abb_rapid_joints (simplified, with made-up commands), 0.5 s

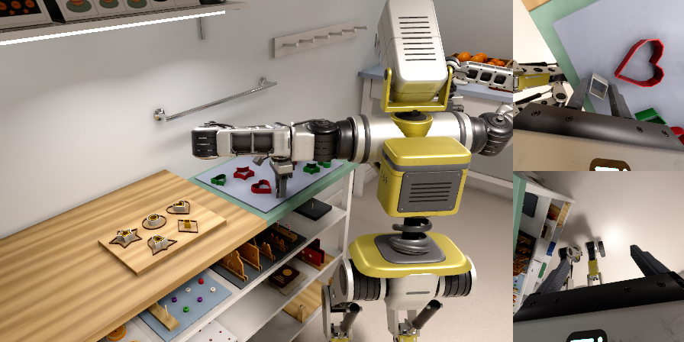R joints 113 61 -93 125 -71 98 -115, 336 -224 201, 0 0 -100, 0 -100 0, 110. L joints 92 88 -109 139 -103 79 155, 267 309 29, 0 0 -100, 98 22 0, 39. Torso joints 350. Base. Camera -902 410 722, 88 -2 -47, -3 -100 -3
T_ROB_R: MoveAbsJ [112.9,61.3,-92.9,125.1,-71.0,97.6,-115.0], v10, fine, tool0;
T_ROB_R: g_MoveTo 110.0;
T_ROB_L: MoveAbsJ [92.0,88.0,-109.2,138.8,-103.0,78.9,154.6], v10, fine, tool0;
T_ROB_L: g_MoveTo 38.8;
Set_torso [350.0];
Set_base [0.0,0.0,0.0];

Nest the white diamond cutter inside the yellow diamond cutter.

T_ROB_L: MoveAbsJ [91.9,88.0,-109.2,138.9,-103.1,78.8,154.6], v10, fine, tool0;
T_ROB_L: g_MoveTo 21.7;
Set_base [-0.1,0.0,0.0];
